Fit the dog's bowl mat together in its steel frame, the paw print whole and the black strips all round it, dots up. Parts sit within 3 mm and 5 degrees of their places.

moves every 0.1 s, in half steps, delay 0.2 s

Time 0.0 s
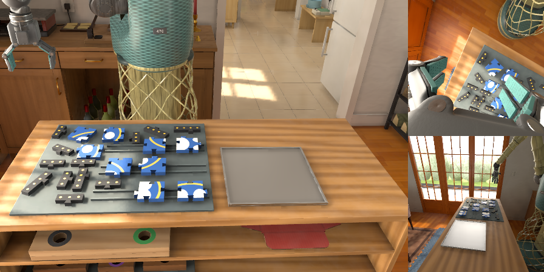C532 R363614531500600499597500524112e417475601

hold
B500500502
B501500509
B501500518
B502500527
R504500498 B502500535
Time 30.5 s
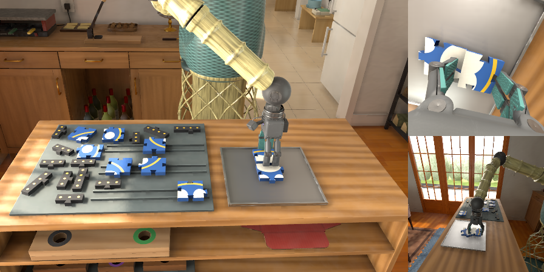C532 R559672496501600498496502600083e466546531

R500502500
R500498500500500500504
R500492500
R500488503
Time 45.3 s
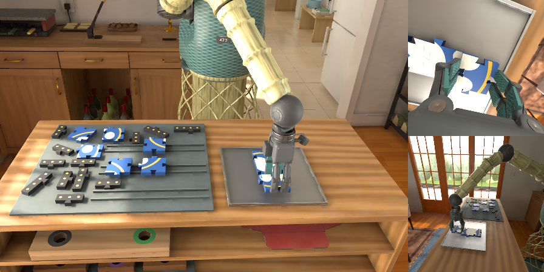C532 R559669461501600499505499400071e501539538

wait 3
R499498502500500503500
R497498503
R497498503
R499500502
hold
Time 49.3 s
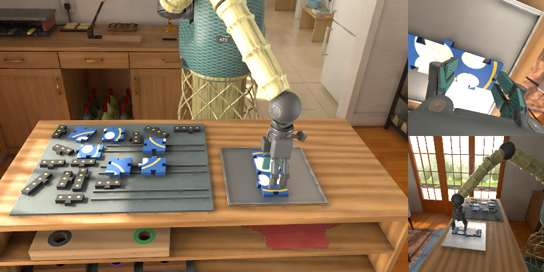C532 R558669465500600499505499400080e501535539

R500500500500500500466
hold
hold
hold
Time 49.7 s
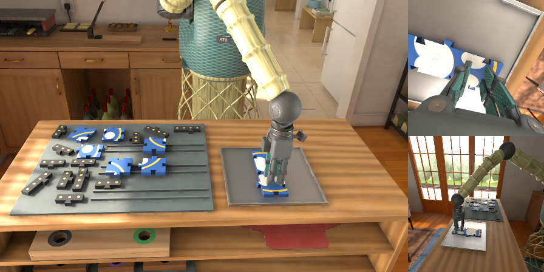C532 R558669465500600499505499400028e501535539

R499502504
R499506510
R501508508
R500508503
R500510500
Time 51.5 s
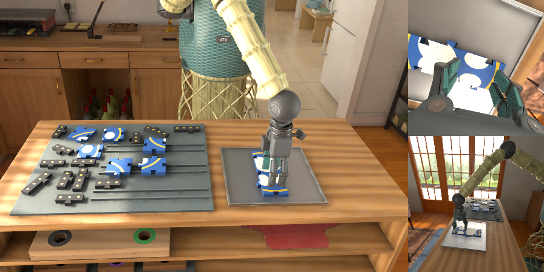C532 R558666466501600499507499400086e500532540

R436478511500466500500e432476497
R417488514500464500500e420476498
R407494513500462500500
R406498515502462501500
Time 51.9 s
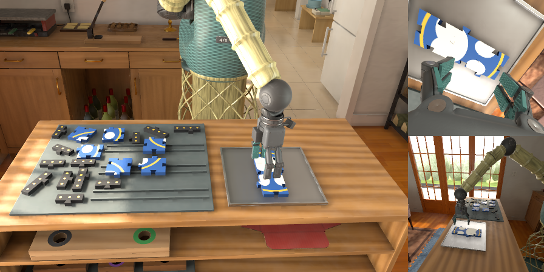C532 R546661468501600498528498404093e486525541

R406500515502462501500
R406500515502462501500e408492503
R406500515500462500500
R405500513500462500500
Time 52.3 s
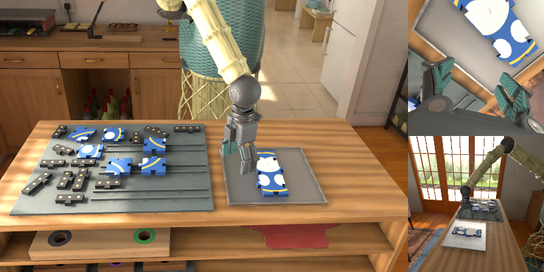C532 R526660471501600499555498416093e467522541

R406500515502462501500
R408500516502464501500e409500515
R406500515500464500500e405504516
R405500513500462500500e409506520
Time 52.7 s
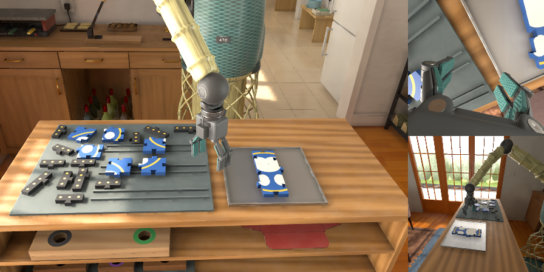C532 R505660474501600499576499436093e447521544

R412500514502462501500e417508521
R417500514502462501500
R427502512500464500500
R433506511500464500500
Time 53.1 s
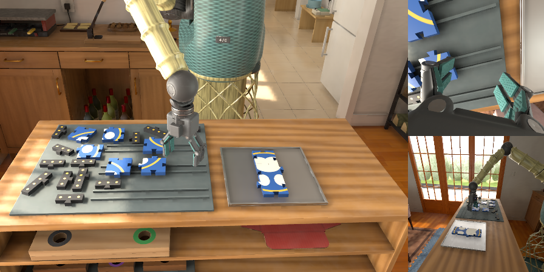C532 R484660477501600499592499460093e428522549

R441512510502462501500e442520516
R451518508502464501500e448526511
R464520506500468500500e462522507
R472520505499474502500e473518504
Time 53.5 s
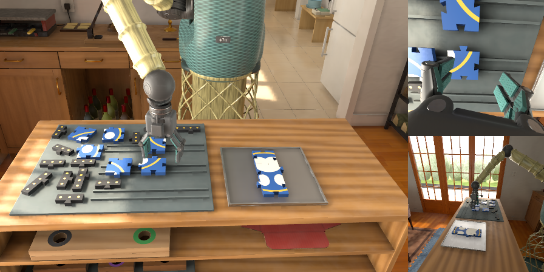C532 R470662479501600499599499488093e414527553

R482514503499484502500e483514501
R489510501500494500500
R494506500
hold
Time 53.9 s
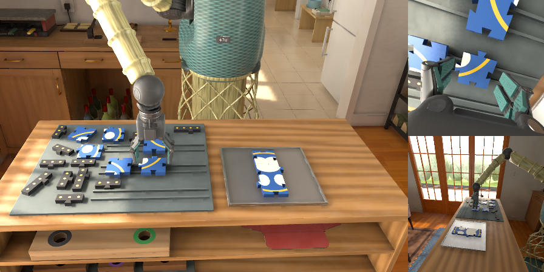C532 R464666480501600499600499505093e410530553

hold
R502500501
hold
hold
R500504500
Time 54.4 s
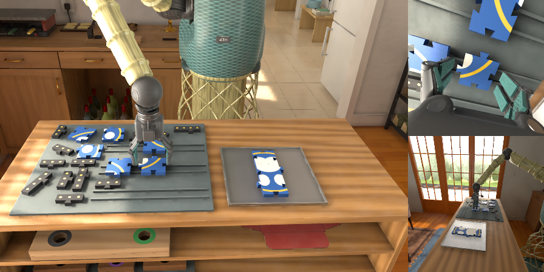C532 R464667480501600499600499505093e410530553

R500510500
R503516500499498502500
R503518500
R502516501
R500510500
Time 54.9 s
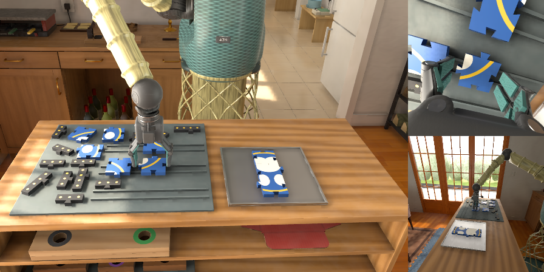C532 R464670480500600498600500505093e411531552

R500504500
hold
R500500500500500500487
hold
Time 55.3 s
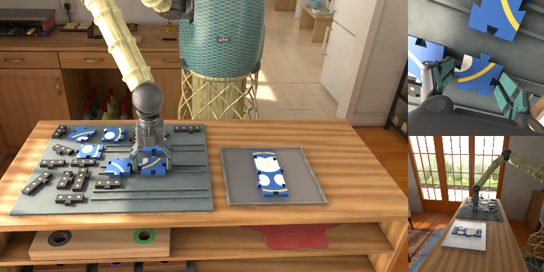C532 R464672480500600498600500505093e411532551

hold
hold
hold
hold
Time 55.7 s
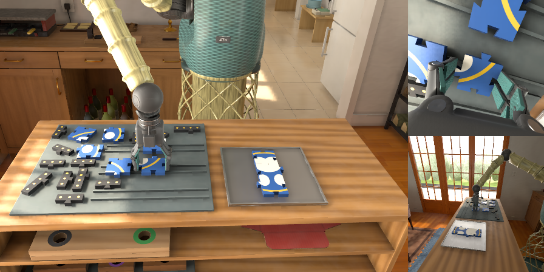C532 R463672480500600498600500505083e411532551

R502490501500500500496
R502480501
R503468500500498500500
R504460501500494500500e491486513
R509462502502484501500e486490514
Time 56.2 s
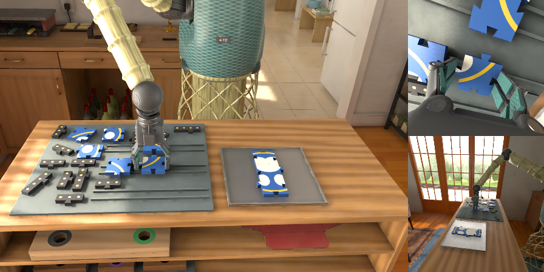C532 R464669480500600498600500506083e411530553

R516470503502472501500e491494508
R525480505500466500500
R530486507500464500500
R535492509500462500500
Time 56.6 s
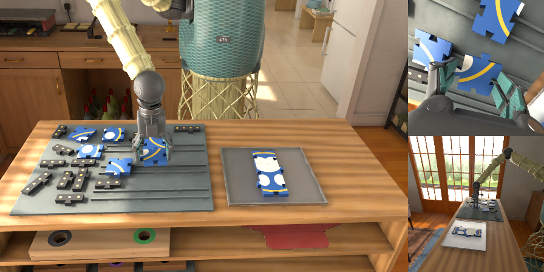C532 R466662481500600499598500521082e409528555

R536498507501462498500
R533500507501464498500e502514491
R533500507500464500500e504512493
R535500509500462500500e508510491
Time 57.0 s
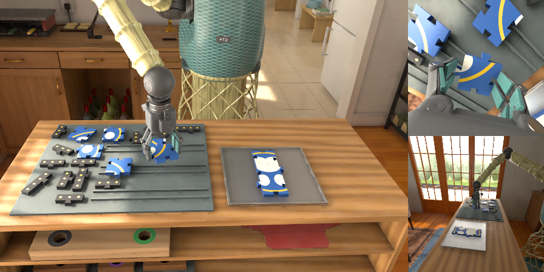C532 R473660482500600499588500548082e410529553

R538498508500462500500e508508491
R536498507500464500500e508508491
R535500509500464500500e508508491
R535500509500462500500
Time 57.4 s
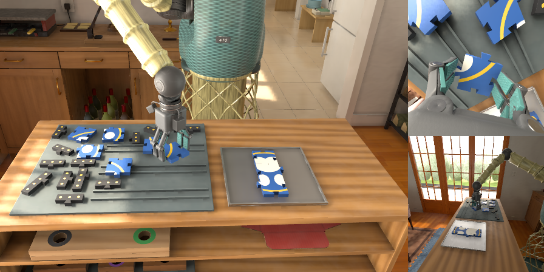C532 R481660484500600499571501571082e412531551

R535500509500462500500
R535500509501464498500
R535500509501464498500
R535498509498462499500e508512491
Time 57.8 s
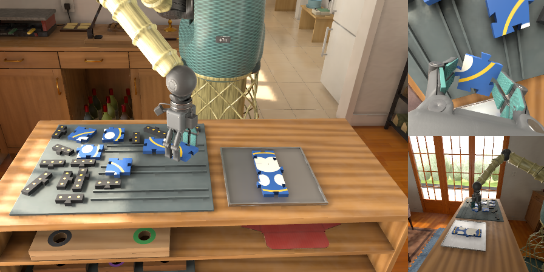C532 R489660486500600499548501588082e415533549

R535498509498462499500e508512491
R533500507500464500500e512510489
R536498507500464500500e513510488
R535500509500464500500e512510489
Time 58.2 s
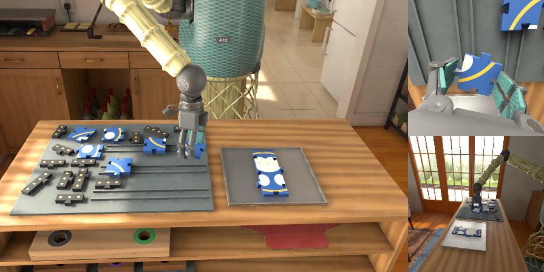C532 R496660487501600499521501598082e417535547

R535498509500462500500e513510490
R533498507500462500500e515510489
R536500507500462500500e515510489
R535500509500464500500e515510489
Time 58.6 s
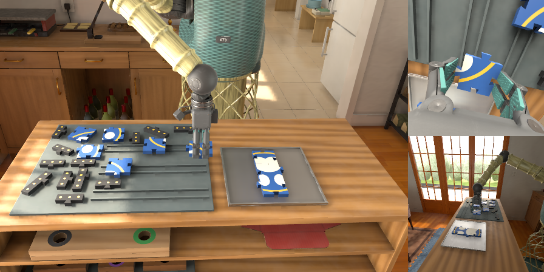C532 R504660489500600499492501600082e420537544

R535500509500464500500
R535498509501462498500
R535500509500462500500
R533500507500464500500
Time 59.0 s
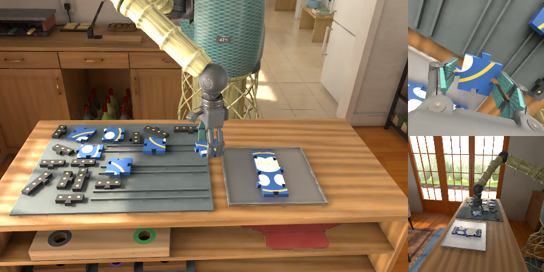C532 R512660491500600499464501593082e424539542

R536498507500464500500e515514489
R536498507500462500500
R533500507500462500500
R535500509500464497500
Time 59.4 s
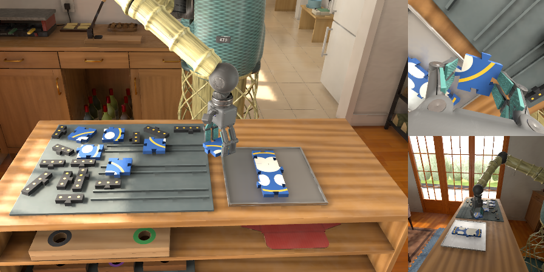C532 R519660493500600499439501579082e428541540

R535500509498464499500
R535500509500462500500e516512490
R535498509500462500500e515516489
R532500509500464500500e516514490
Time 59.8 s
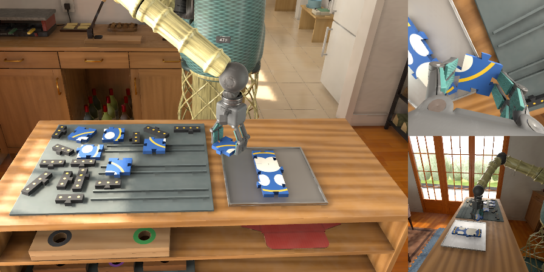C532 R527660494501600499419501559082e432543537

R530500507500464500500e518510491
R529504506500464500500e516514490
R525508505500462500500
R522518505500462500500
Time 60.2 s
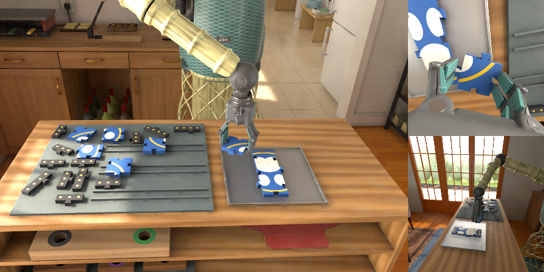C532 R534660496501600499406501533082e436546535

R519524506500464500500
R515530504500468500500
R512528502498476499500e505528491
R507522501500486497500e501526493
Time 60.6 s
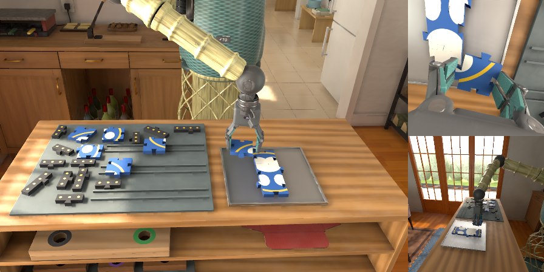C532 R538665497500600499400500506082e439550533

R504516501500492500500
R502508501
R502504501
hold
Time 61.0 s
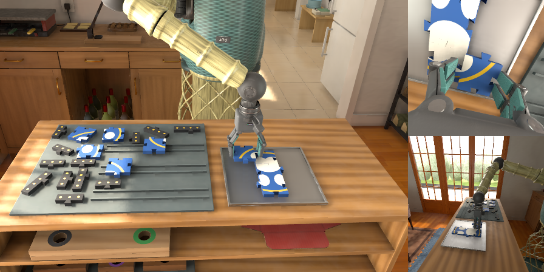C532 R539670497501600499400501495082e440554532

hold
R502500501
hold
hold
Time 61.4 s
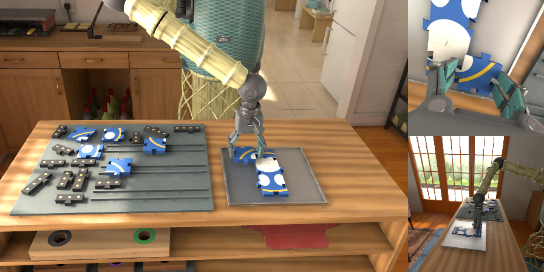C532 R539670497501600499400501495082e440554532

hold
R498500499
hold
R497502500501502498500
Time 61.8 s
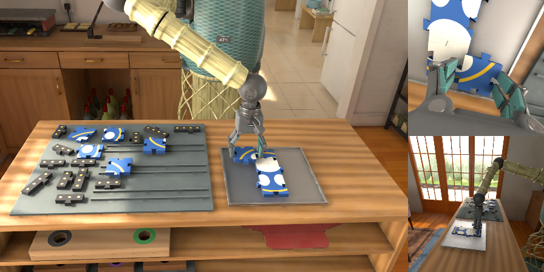C532 R540670497501600499400501495082e440554532

R499502502
R500504500
R502506501
R502508501
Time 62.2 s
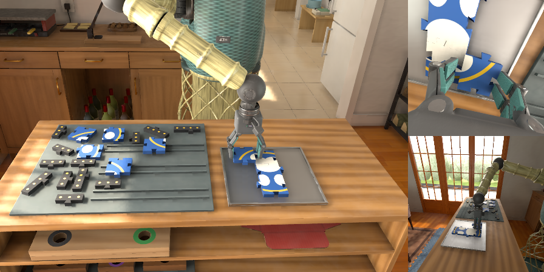C532 R539671497501600499400501496082e440555532

R500506500
R500504500
R500504500
R500504500499500502500
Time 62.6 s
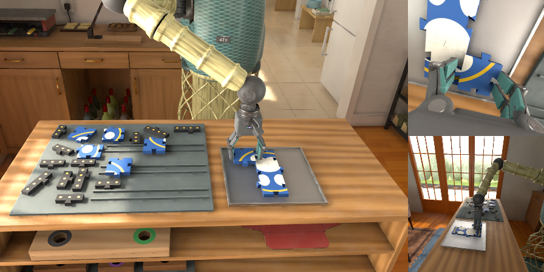C532 R539672497502600500400502496082e440555532

hold
R500504500
hold
hold
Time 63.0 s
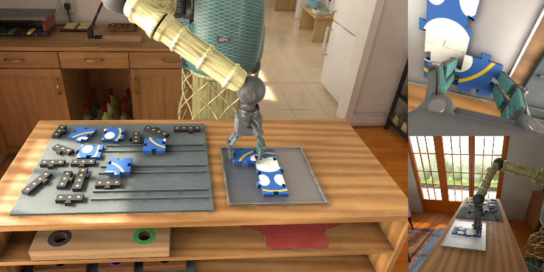C532 R539672497502600499400501496084e440555532

R502502501
R500498500
R500492500
R500488500
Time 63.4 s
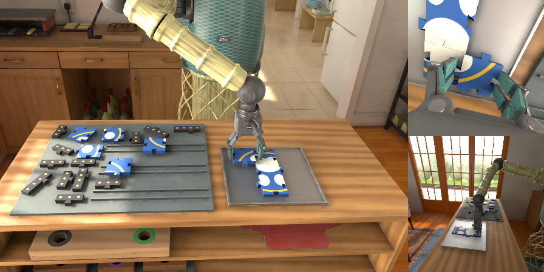C532 R539672497501600499400501496085e440555532

hold
R500498500
R500504500
R500506500
